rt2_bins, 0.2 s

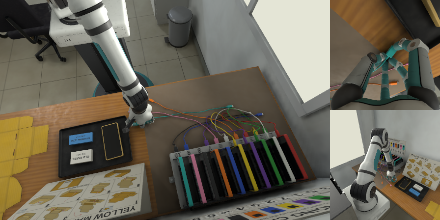R 515 199 837, 2 -3 -100, -99 12 -2, 13, tips 0 -9 148, 42 -13 145, 11 14 147, -10 14 147, -15 -5 147. Base. Camera 798 265 1599, -38 6 -92, 19 98 -2

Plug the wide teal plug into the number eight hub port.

0 128 128 128 128 128 128 249 128 129 127 128 128 128 126 126 128 130 126 128 130 129 128 128 128 128
